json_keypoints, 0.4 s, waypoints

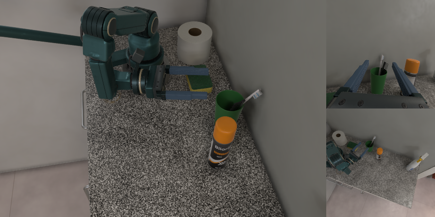R 227 70 158, 50 86 8, 86 -50 0, 70. Camera 687 -225 735, -58 24 -78, 39 92 -1
{"arm": {"points": [166.5, -33.1, 147.6, 187.9, 92.8, 157.5, 265.3, 47.8, 157.7]}}

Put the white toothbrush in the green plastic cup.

{"arm": {"points": [159.7, -44.2, 153.5, 180.6, 81.8, 163.8, 258.2, 37.1, 164.0]}}
